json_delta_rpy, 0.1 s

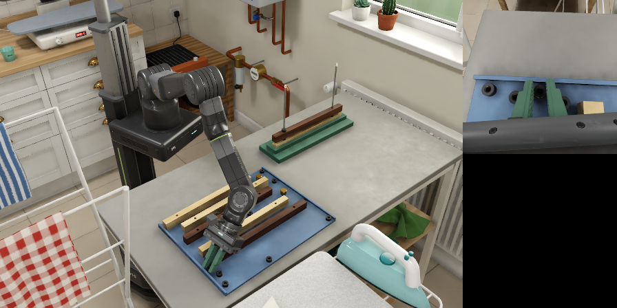R 632 -449 25, -10 -66 -75, -99 16 0, 17. Base. Camera 1261 -1156 1146, -48 64 -60, 82 57 -4

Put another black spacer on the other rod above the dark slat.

{"arm": {"position": {"x": 0.3, "y": 0.1, "z": 3.3}, "grip": 0.00}}
